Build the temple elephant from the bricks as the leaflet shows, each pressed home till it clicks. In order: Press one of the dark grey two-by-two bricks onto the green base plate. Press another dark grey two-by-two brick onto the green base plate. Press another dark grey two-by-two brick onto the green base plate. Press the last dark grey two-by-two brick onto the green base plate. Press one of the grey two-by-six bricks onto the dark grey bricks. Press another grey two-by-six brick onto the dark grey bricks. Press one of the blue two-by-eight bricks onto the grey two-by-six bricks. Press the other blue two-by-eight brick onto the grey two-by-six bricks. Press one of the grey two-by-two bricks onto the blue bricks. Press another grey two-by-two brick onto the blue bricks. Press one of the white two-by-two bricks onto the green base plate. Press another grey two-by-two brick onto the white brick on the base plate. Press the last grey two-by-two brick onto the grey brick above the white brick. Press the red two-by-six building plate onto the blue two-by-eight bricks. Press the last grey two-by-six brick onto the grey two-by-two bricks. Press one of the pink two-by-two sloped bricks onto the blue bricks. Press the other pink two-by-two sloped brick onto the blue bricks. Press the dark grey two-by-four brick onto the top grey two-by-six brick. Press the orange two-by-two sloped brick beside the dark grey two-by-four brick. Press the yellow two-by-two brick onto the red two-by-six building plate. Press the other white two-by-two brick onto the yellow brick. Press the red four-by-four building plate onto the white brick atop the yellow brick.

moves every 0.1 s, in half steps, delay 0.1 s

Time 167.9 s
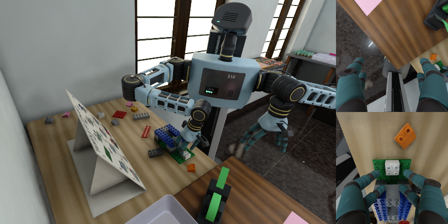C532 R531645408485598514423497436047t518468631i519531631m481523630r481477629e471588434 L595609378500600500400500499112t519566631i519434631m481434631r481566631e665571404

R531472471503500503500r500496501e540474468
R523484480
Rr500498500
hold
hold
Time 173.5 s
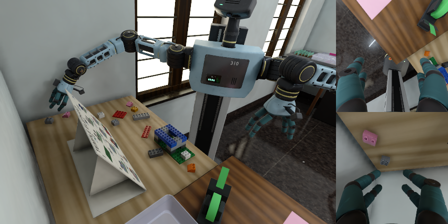C532 R368629454448581474544499410045t518469631i519531631m481530631r481469631e454560513 L595594378500600500400500499112t519566631i519434631m481434631r481566631e665555404

R441552498500542506500
R472546498
R491536497501510504500
R499520498
hold
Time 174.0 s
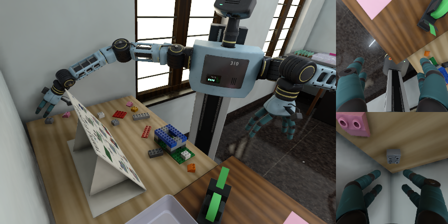C532 R354639454440579490515499401045t518469631i519531631m481530631r481469631e449567496 L595594378500600500400500499112t519566631i519434631m481434631r481566631e665555404

hold
R504500499
hold
hold
hold
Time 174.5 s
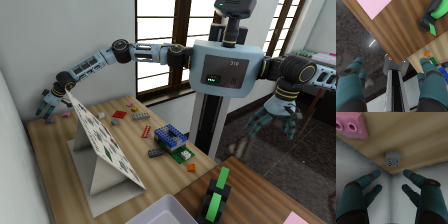C532 R354641454439579491514500401045t518469631i519531631m481530631r481469631e449568495 L595594378500600501400500499112t519566631i519434631m481434631r481566631e665555404

hold
hold
R504496501
hold
R504496501
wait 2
R502510499502500499500i500499500m500499500r500501500
R501524497t500505499i500492499m500492499r500508499
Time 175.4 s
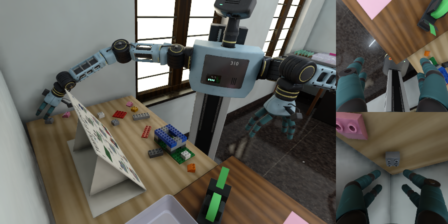C532 R354641453439579491514500401045t518469631i519531631m481530631r481469631e449568495 L595594378500600501400500499112t519566631i519434631m481434631r481566631e665555404

R501534497t500501500i500499500m500499500r500501500
R502536499t500507499i500489498m500490498r500511498
R503530501t500500501i500502501m500502501r500498501
R503520503m500503501
Ri500505501r500495501
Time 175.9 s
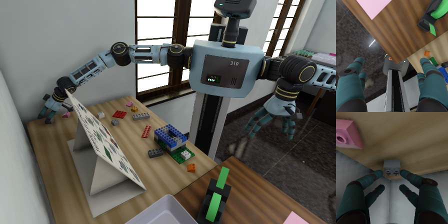C532 R354647453439579492514501401034t518474630i519524630m481524630r481476630e448571491 L595594378500600501400500499112t519566631i519434631m481434631r481566631e665555404

R503502501
hold
hold
R503498501
Rt500507500i500493500m500494500r500506500
Rt500513500i500487500m500488500r500512500
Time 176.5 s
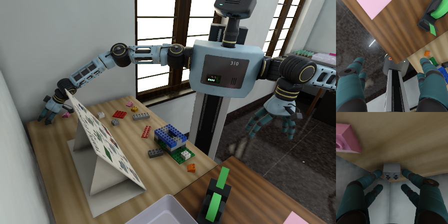C532 R354649453439579492514500401040t518472631i519528631m481528631r481472631e448571490 L595594378500600501400500499112t519566631i519434631m481434631r481566631e665555404

Rt500513500i500487500m500488500r500513500
Rt500501500i500499500m500494500r500506500
Rm500495500r500505500
Rt500513495i500481493m500487495r500513495
Rt500523491i500468486m500474487r500526487
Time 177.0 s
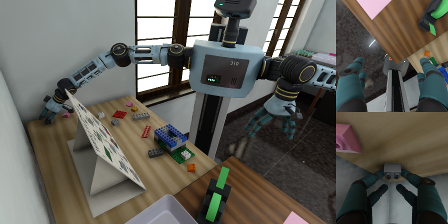C532 R354649453439579491514500401029t518479632i519524632m481516631r481484631e448571490 L595594378500600501400500499112t519566631i519434631m481434631r481566631e665555404

Rt500529486i500459477m500468479r500532479
Ri500459477m500477484r500523484
Ri500458477
Ri500459477m500478486
Rt501526488
hold
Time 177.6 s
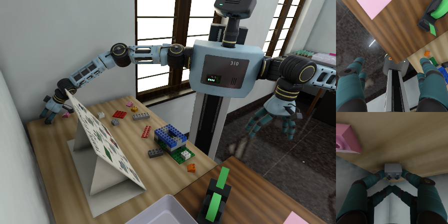C532 R354649453439579492514500401024t518482631i519523632m481505626r481495627e448571490 L595594378500600501400500499112t519566631i519434631m481434631r481566631e665555404

hold
R503478501500498500500
R507460502
R525448505500490500500
R548448506500482500500
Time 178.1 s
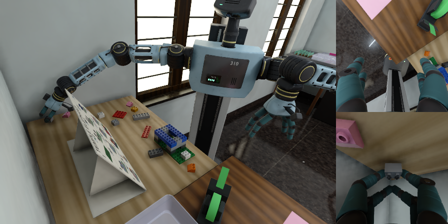C532 R355645453439579491515501401024t519482631i519523632m481505627r481495627e448570492 L595594378500600501400500499112t519566631i519434631m481434631r481566631e665555404

R583450509498468501500
R613452512497454499500
R637454515497438499500e551440622
R650458515499428498500e565444618
R655462514499420498500e569460606
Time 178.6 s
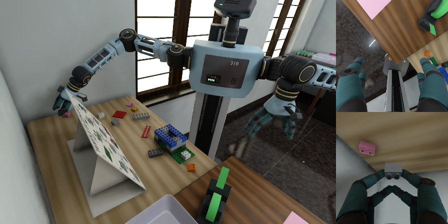C532 R376635454445579473545500411024t519482631i519523632m481505627r481495627e455558514 L595594378500600501400500499112t519566631i519434631m481434631r481566631e665555404

R654468510499414498500e573482598
R654474502499408496500e573518592
R653482491499404496500e565546578
R651490479497402497500e550562558
R650496471497400497500e532562536
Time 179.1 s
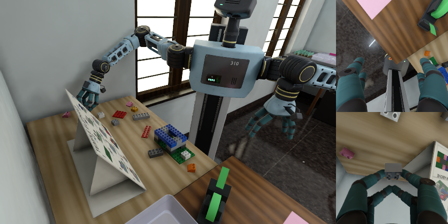C532 R406629455469580448587501450024t519482631i519523632m481505627r481495627e471555535 L595594378500600501400500499112t519566631i519434631m481434631r481566631e665555404

R647504462497400497500e511554513
R647508455499402496500e492542496
R646514450499404496500t499526488i501458477e474532477
R644518444499408498500i501458477e459522463
R641524441499414498500i501458477e448518449
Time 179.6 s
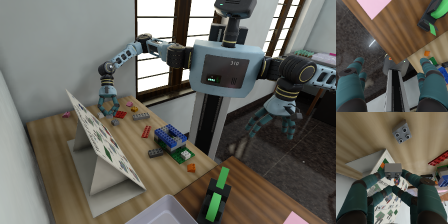C532 R438631445513579440598499521024t519482631i519523632m481505627r481495627e473565538 L595594378500600501400500499112t519566631i519434631m481434631r481566631e665555404

R638526437499422498500i501458477e440512435
R629528438501434497500i501458476e440510429 Le500502500
R618528442501444497500i501458476e442508424
R594522451499460498500i501458476
R569516466500474500500i501458476
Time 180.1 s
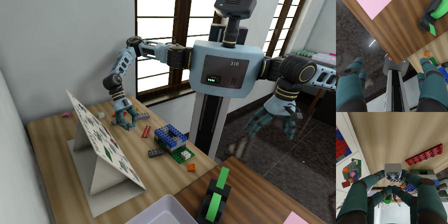C532 R467637431544579457572498570024t518482631i519523632m481505627r481495627e461568525 L595594378500600500400500499112t519566631i519434631m481434631r481566631e665555404

R540508481500486500500i501458476
hold
hold
hold
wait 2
B500501499
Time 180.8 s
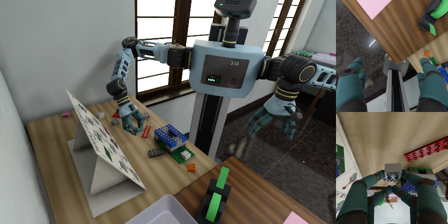C532 R476639427549579463563498578024t518482631i519523632m481505627r481495627e457568518 L595594378500600501400500499112t519566631i519434631m481434631r481566631e665555404

B500509490
B500523473
B501538456
B502548445
R508496499 B502551441
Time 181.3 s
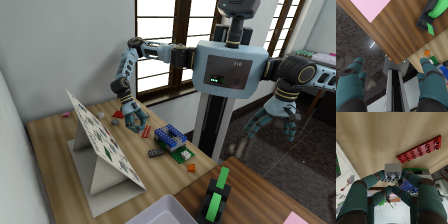C532 R480639433546579459568498573024t518482631i519523632m481505627r481495627e468568526 L594594376501600500400501507112t519566631i519434631m481434631r481566631e668555396

B501547444
B501538455
B501524472
hold
hold
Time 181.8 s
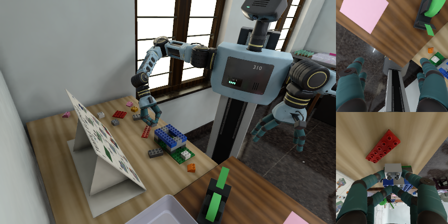C532 R494639445538579452580498560024t518482631i519523632m481505627r481495627e498568539 L597594368500600501403500524112t519566631i519434631m481434631r481566631e670555375

hold
hold
hold
hold
hold
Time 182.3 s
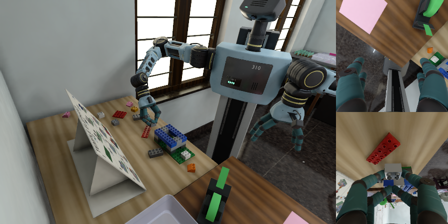C532 R493639446538579452581498559024t518482631i519523632m481505627r481495627e498568539 L595594369501600500403500525112t519566631i519434631m481434631r481566631e670555375

hold
R504480499
R514458491
R536440474500498500500
R560434452
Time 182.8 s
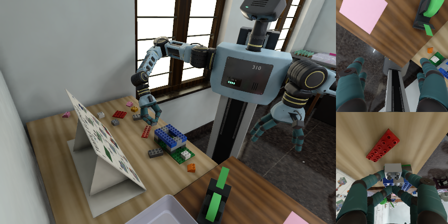C532 R494637445538579452581498559024t518482631i519523632m481505627r481495627e498568540 L595594368500600500403500525112t519566631i519434631m481434631r481566631e670555375

R587444430500496500500
R605456414500496500500
R617472404500496500500
R621484399497496499500
R619496397497496499500
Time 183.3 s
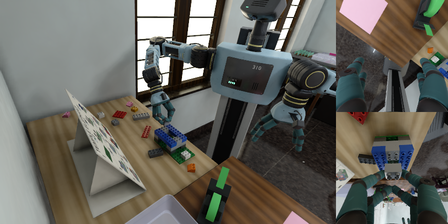C532 R512625429538580454579498561024t518482631i519523632m481505627r481495627e490566530 L596594368500600500403500525112t519566631i519434631m481434631r481566631e670555375

R610508396497496499500
R587528403497496499500e461508351
R561548415e480512370
R534564437498498501500t501525489
R518570459
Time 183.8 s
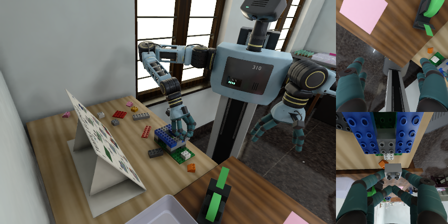C532 R533629407540579455577497564024t518482631i519523632m481505627r481495627e479569500 L596594368500600500403500525112t519566631i519434631m481434631r481566631e670555375

R508560479
R502544493
R499524498
R500510500500500500500
hold
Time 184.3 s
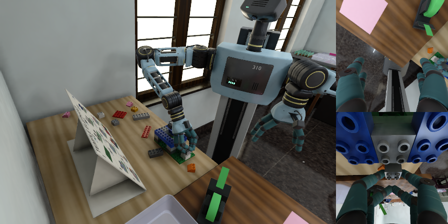C532 R535640401541579454577497564024t519482631i519523632m481505627r481495627e479572490 L596594368500600500403500525112t519566631i519434631m481434631r481566631e670555375

R501500502
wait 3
Ri501458475
hold
R499500503
hold
hold
